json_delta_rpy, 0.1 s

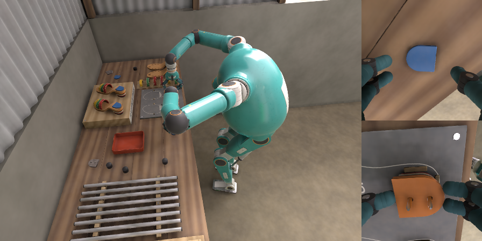R 470 -108 43, -1 1 -100, -94 -33 0, 53, tips 0 -38 134, 12 31 130, -12 32 131. L 364 239 53, 0 1 -100, -53 -85 -1, 73, tips 0 45 146, 12 -44 146, -12 -45 147. Base. Camera 74 1050 956, 21 -68 -71, -97 -25 -4

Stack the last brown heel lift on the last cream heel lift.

{"right": {"position": {"x": -0.2, "y": 0.0, "z": 2.3}, "grip": 0.51, "thumb": {"thumb_x": 0.0, "thumb_y": -2.7, "thumb_z": 3.1}, "index": {"index_x": 0.0, "index_y": 6.8, "index_z": 8.3}, "middle": {"middle_x": 0.0, "middle_y": 6.8, "middle_z": 8.3}}, "left": {"grip": 0.57}}
